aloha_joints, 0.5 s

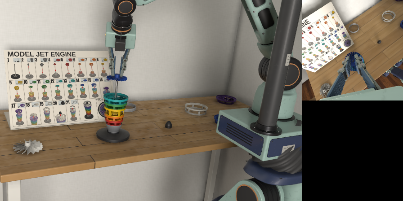R joints -72 27 -9 93 -30 62 101, 377 412 1015, 47 -19 -86, -38 -93 0, 16. Torso joints 314. Base. Camera -768 911 1300, 83 -47 -30, -46 -88 10
[-1.251, 0.463, -0.153, 1.617, -0.524, 1.088, 1.755, 0.12, 0.314, 0.000, 0.000, 0.000]

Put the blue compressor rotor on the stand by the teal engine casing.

[-1.258, 0.535, -0.162, 1.681, -0.551, 0.969, 1.833, 0.00, 0.314, 0.000, 0.000, 0.000]
